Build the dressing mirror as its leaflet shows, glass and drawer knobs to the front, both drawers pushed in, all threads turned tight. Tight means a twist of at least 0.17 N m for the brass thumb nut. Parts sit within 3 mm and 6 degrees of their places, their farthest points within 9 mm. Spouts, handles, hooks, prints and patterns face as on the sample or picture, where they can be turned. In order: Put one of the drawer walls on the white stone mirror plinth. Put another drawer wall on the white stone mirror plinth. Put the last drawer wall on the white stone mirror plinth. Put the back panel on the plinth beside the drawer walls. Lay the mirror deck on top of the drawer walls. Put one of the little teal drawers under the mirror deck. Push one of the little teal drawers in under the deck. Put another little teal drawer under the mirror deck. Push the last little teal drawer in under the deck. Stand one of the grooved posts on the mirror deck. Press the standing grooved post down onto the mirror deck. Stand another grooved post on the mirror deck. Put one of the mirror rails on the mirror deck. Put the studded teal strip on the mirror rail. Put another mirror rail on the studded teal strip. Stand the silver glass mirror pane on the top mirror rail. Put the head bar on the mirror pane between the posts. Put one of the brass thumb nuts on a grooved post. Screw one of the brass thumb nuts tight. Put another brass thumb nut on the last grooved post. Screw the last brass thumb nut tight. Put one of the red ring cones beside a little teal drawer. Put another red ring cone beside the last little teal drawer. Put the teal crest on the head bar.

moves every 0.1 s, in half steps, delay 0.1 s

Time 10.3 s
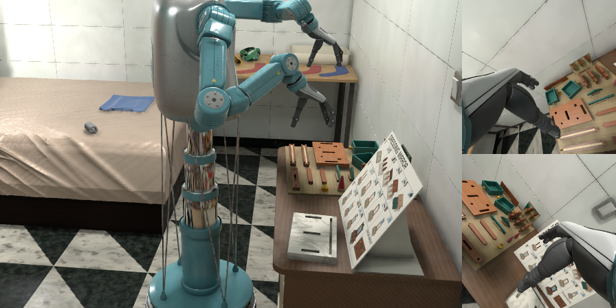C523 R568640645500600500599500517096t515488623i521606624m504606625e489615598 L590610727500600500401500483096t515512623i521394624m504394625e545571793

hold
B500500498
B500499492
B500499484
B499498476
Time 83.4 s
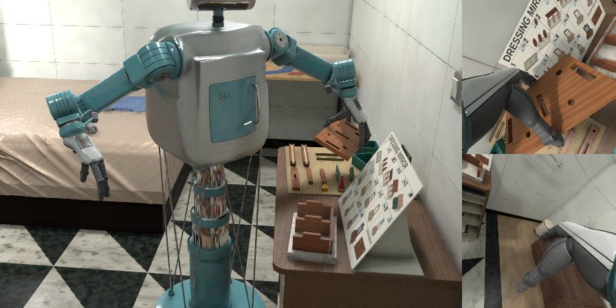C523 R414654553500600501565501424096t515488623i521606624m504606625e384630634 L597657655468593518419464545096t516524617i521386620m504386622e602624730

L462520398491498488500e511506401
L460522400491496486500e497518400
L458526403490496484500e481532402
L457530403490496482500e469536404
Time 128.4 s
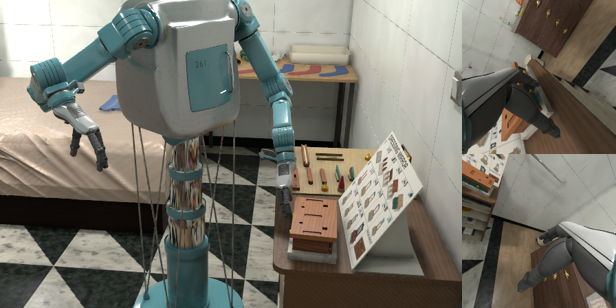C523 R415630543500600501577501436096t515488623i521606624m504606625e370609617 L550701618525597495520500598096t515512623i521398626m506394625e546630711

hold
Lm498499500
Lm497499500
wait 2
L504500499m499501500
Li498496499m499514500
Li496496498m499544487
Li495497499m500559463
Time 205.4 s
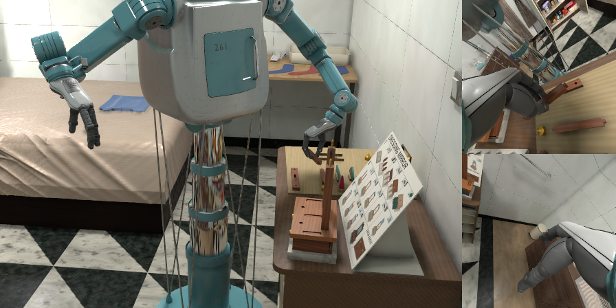C523 R413615541500600501565500424096t515488623i521606624m504606625e382595621 L579682686501600501595499530011t516466624i524440625m507440625e579594742

L501428428498448502500
L498432423498448500500
L497434419500450500500
L496434415500450500500
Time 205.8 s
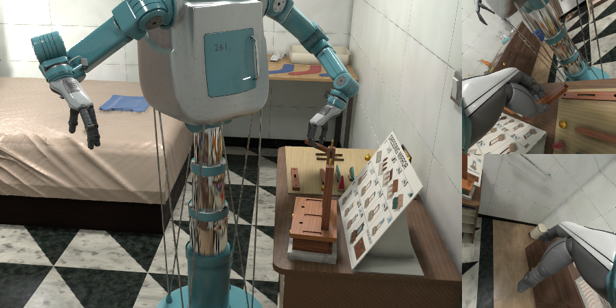C523 R413615541500600501565501424096t515488623i521606624m504606625e382595621 L579665669501600500575499566011t516466624i524440625m507440625e581589744

L496436413498448500500
L495438411498448500500
L493440409498450502500
L492442408500450502500
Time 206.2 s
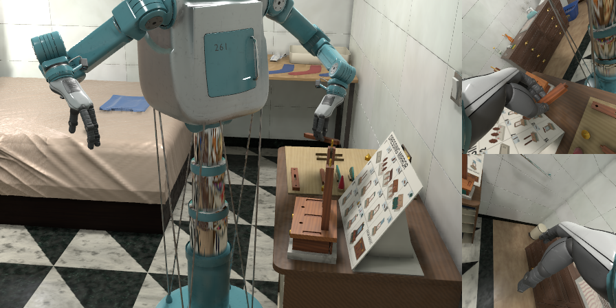C523 R413615541500600501565501424096t515488623i521606624m504606625e382595621 L579653653501600500550499587011t516466624i524440625m507440625e582592741

L492444406500448500500
L492448408498448500500
L491452410498448500500
L492456414500448500500t502488496
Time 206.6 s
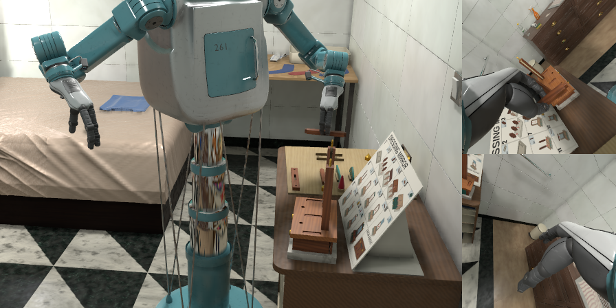C523 R413615541500600501565501424096t515488623i521606624m504606625e382595621 L577641633500600500515500599011t516466624i524440625m507440625e580604727

L490460418500448500500
L491466422500450500500
L492472426500450500500
L493476432500450500500
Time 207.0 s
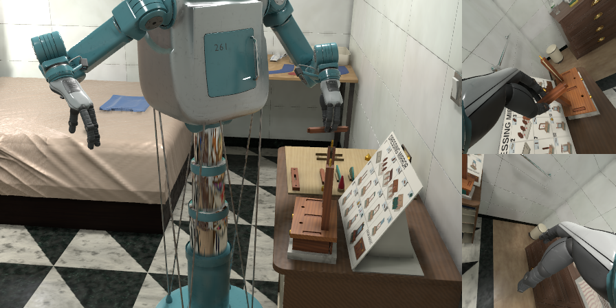C523 R413615541500600501565501424096t515488623i521606624m504606625e382595621 L575632613500600501473499596011t516466624i524440625m507440625e573615699

L494480436498448498500
L493482440498448498500
L494486444500450500500e470494418
L495492448500450500500e490482424
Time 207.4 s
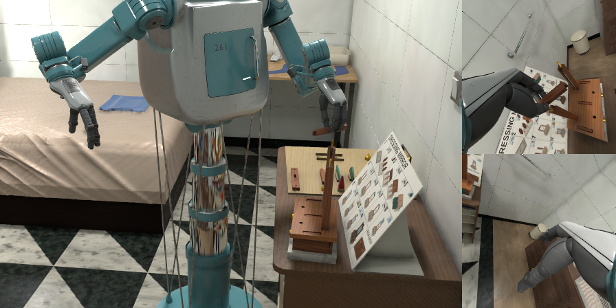C523 R413615541500600501565501424096t515488623i521606624m504606625e382595621 L574628601500600500443500582011t516466624i524440625m507440625e567616684

L495498450500450498500e499474431
L496504454500450498500e486478435
L495510460500450500500e468484439
L495518468500452500500
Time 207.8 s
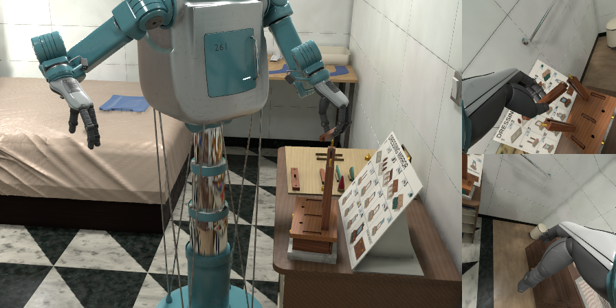C523 R414615541500600501565501424096t515488623i521606624m504606625e382595621 L573628590500600500415500552011t516466624i524440625m507440625e563611666

L497524476500454500500e471488459
L499524486498462498500e490486472
L501524494500472498500e502488483
L502526498500484500500e507494494
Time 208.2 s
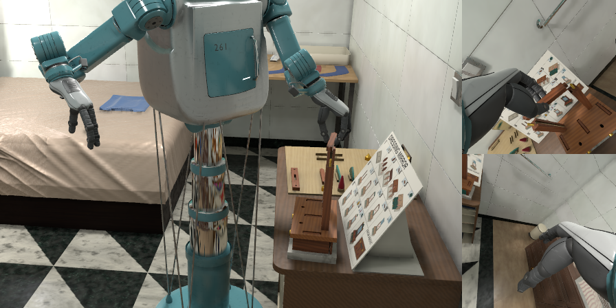C523 R413615541500600501565501424096t515488623i521606624m504606625e382595621 L573632585500600500403500526011t516466624i524440625m507440625e559609660

L500526500e507498503
L500516500e506500507
hold
hold
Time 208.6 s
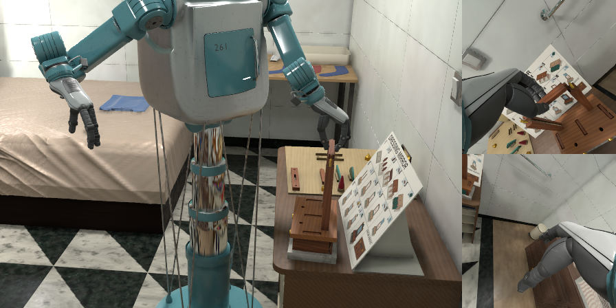C523 R413615541500600501565501424096t515488623i521606624m504606625e382595621 L573637585500600500402500519011t516466624i524440625m507440625e560608659

hold
hold
L500506502504504499500
L501512504506506499500
L503516503506506499500
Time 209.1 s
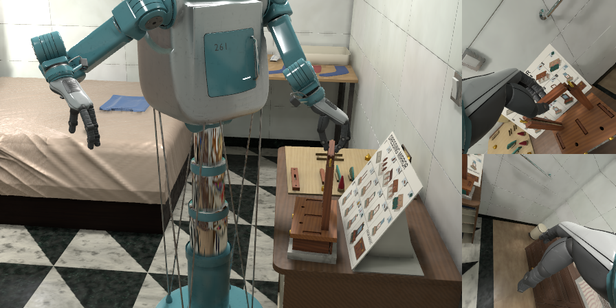C523 R413615541500600501565501424096t515488623i521606624m504606625e382595621 L573638585501600502402500521011t516466624i524440625m507440625e561608660

L501516504506504499500
L500514500
L500512498500502500500
L500514500496500501500
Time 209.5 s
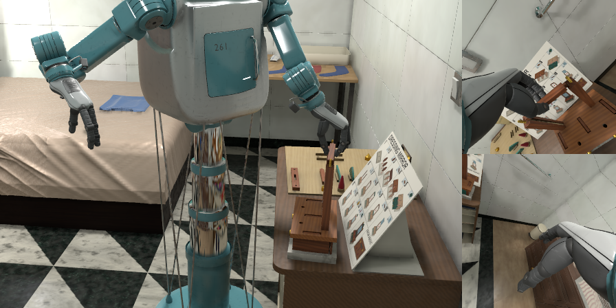C523 R413615541500600501565501424096t515488623i521606624m504606625e382595621 L573641586501600505403500523011t516466624i524440625m507440625e561608660

L500514502492500502500
L500512502490500502500
L500510502492500502500
L500506500494500501500
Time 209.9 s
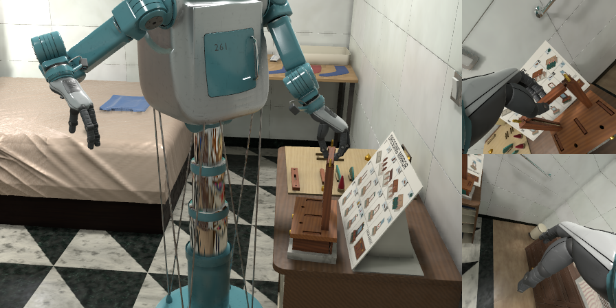C523 R413615541500600501565501424096t515488623i521606624m504606625e382595621 L573644586500600500403500523011t516466624i524440625m507440625e561610662

L500502500
hold
hold
hold
L500514500500502502500
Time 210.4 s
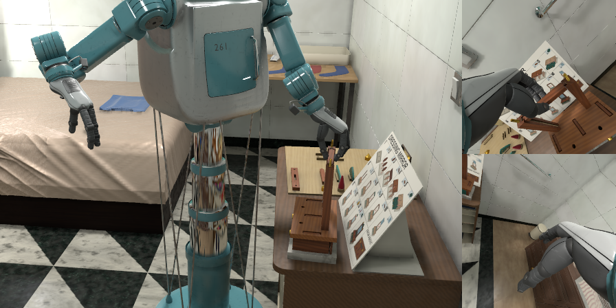C523 R413615541500600501565501424096t515488623i521606624m504606625e382595621 L573644586500600498403500523011t516466624i524440625m507440625e561611664

L500532500498502502500
L500556502498500502500
L500572500
L500582498
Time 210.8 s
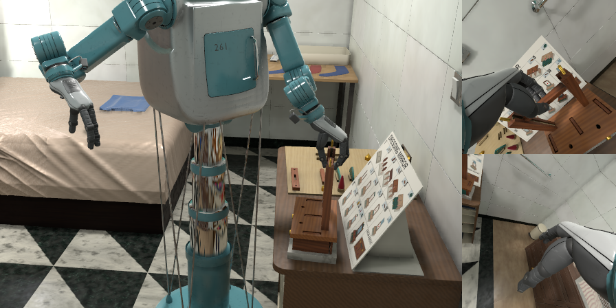C523 R413615541500600501565501424096t515488623i521606624m504606625e382595621 L573653586498600498403499524011t516466624i524440625m507440625e559612665

L500584498500498500500
L500584500e487504497
L500582498e490500490
L498582498e494492483
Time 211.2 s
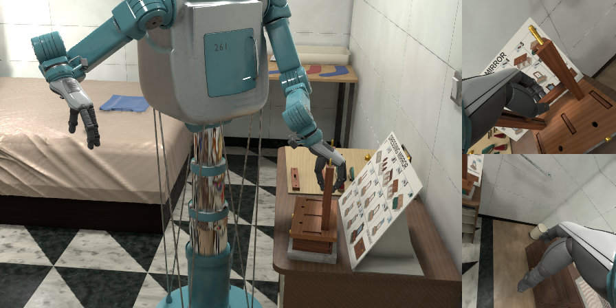C523 R413615541500600501565501424096t515488623i521606624m504606625e382595621 L573671586498600498403499523011t516466624i524440625m507440625e556614666

L498578498500498500500e497486476
L500564500e498486474
L500546500e497488476
L500530498e496490482
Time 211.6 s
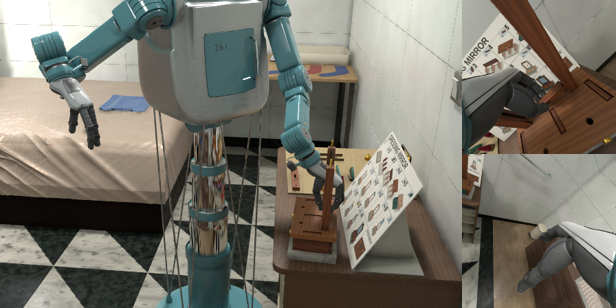C523 R413615541500600501565501424096t515488623i521606624m504606625e382595621 L573686586498600498402499522011t516466624i524440625m507440625e555612661

L500518498e497492486
L500510500e499496494
Le500498498
L500502500
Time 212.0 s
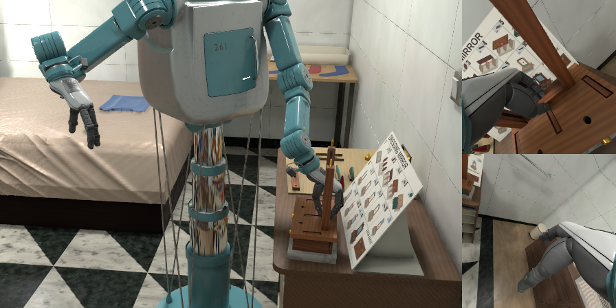C523 R413615541500600501565501424096t515488623i521606624m504606625e382595621 L573689585498600498402499522011t516466624i524440625m507440625e554610658

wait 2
L500500500t501494498i500503499m499503499
Lt501500500i500501500m500501500
Lt500501500i500499500m500499500e507496494
Lt500501500i500498500m500498500
L500486500t500502500i500497500m500497500
L496470501t500502500i500497500m500497500
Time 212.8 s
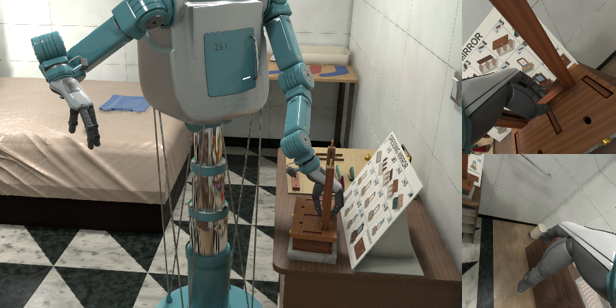C523 R413615541500600501565501424096t515488623i521606624m504606625e382595621 L573689585498600498402499522015t516469624i524439626m507439625e555609658

L482464504t500506500i500493500m500493500
L463466510
L437470514t499504500
L424474516
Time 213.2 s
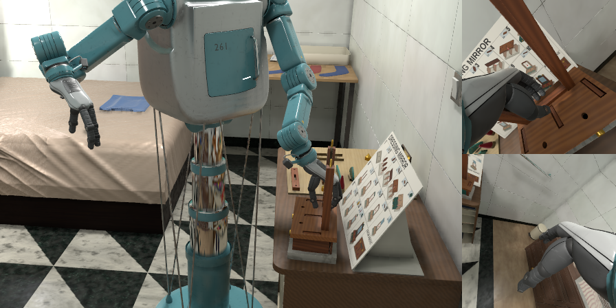C523 R414615541500600501565501424096t515488623i521606624m504606625e382595621 L569682586498600498402499522026t516473624i524432626m507433625e558611662

L428476516
L447474518
L465472536502498500500
L483474561502496500500
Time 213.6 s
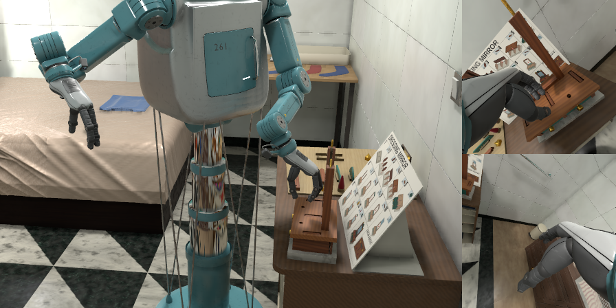C523 R413615541500600501565501424096t515488623i521606624m504606625e382595621 L555677590498600498402499522029t515475624i524431626m507431625e554614665

L504482583e536520570
L522492600502498500500e547516584
L537500605502496500500e549510592
L545506603e547502594
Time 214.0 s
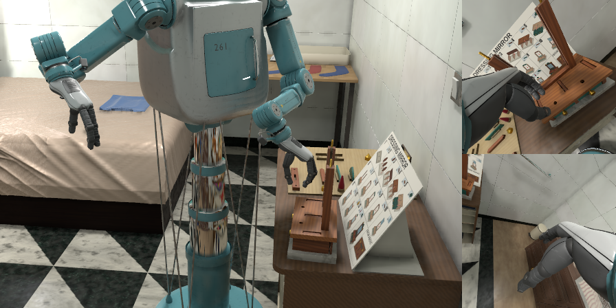C523 R413615541500600501565500424096t515488623i521606624m504606625e382595621 L554673606499600498402499520029t515475624i524431626m507431625e560618679

L548510600500496500500e545494595
L550514598502496500500e543486593
L554516597502496500500e540480590
L555518594502496500500e538472590
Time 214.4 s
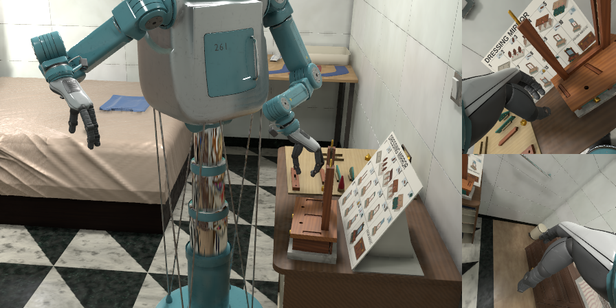C523 R413615541500600501565500424096t515488623i521606624m504606625e382595621 L564674628499600498401499517029t515475624i524431626m507431625e570617699

L557518594e535464587
L557520594500496500500e534458583
L557522594500496498500e531454577
L559522592502496498500e527452570
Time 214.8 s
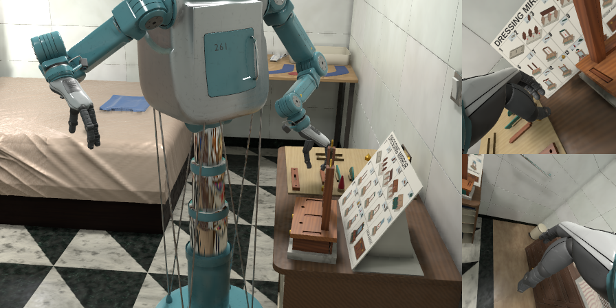C523 R413615541500600501565500424096t515488623i521606624m504606625e382595621 L576678648499600499401499515029t515475624i524431626m507431625e577609718

L561524591e524448562
L561526591500496500500e522448557
L561526591500496500500
L560528589502496500500
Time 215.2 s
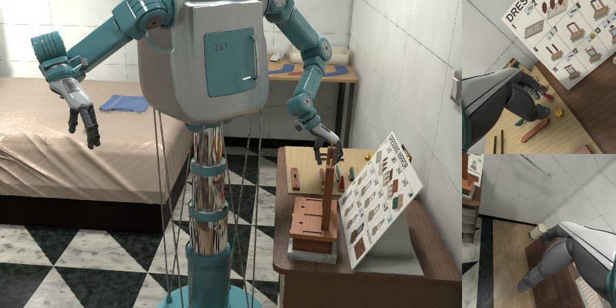C523 R413615541500600501565500424096t515488623i521606624m504606625e382595621 L589683668500600499401500512029t515475624i524431626m507431625e583598732

L560528587
L557530582500496500500
L548532569
L538534551
